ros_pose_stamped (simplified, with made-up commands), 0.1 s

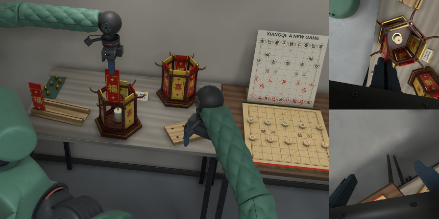R 499 -434 299, 0 0 -100, 0 100 0, 110. L 657 52 344, 0 -1 -100, 92 39 0, 3. Base. Camera -432 -790 1256, 68 37 -63, 51 -86 4
right_pose: {position: {x: 0.4989, y: -0.4342, z: 0.2991}, orientation: {x: 0.000, y: -1.000, z: 0.002, w: 0.001}}
right_gripper: {position: 0.1100}
left_pose: {position: {x: 0.6574, y: 0.0517, z: 0.3438}, orientation: {x: 0.553, y: 0.833, z: -0.002, w: 0.001}}
left_gripper: {position: 0.0028}
base: {forward: 0.0000, left: 0.0000, turn_left: 0.000}

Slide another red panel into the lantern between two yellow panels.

right_pose: {position: {x: 0.4990, y: -0.4339, z: 0.2992}, orientation: {x: 0.000, y: -1.000, z: 0.003, w: 0.002}}
left_pose: {position: {x: 0.6573, y: 0.0521, z: 0.3393}, orientation: {x: 0.553, y: 0.833, z: -0.002, w: 0.001}}
left_gripper: {position: 0.0003}
base: {forward: 0.0000, left: -0.0001, turn_left: 0.000}
